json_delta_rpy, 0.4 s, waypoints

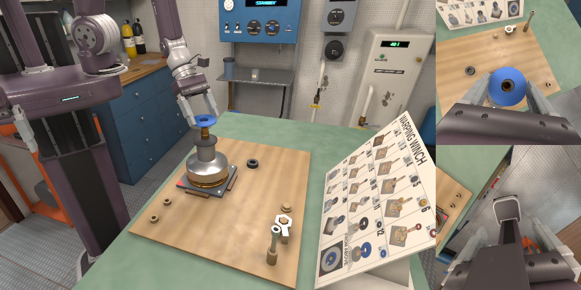R 343 -68 292, 0 0 -100, 0 -100 0, 94. L 326 389 239, 57 9 -82, 16 -99 0, 72. Base. Camera 910 112 548, -74 41 -53, 50 87 -3

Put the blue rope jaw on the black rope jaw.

{"right": {"position": {"x": -0.1, "y": 1.2, "z": 0.1}}, "left": {"position": {"x": -0.3, "y": 0.3, "z": -3.9}, "rotation": {"roll": 0.0, "pitch": -0.1, "yaw": 0.0}, "grip": 0.67}}
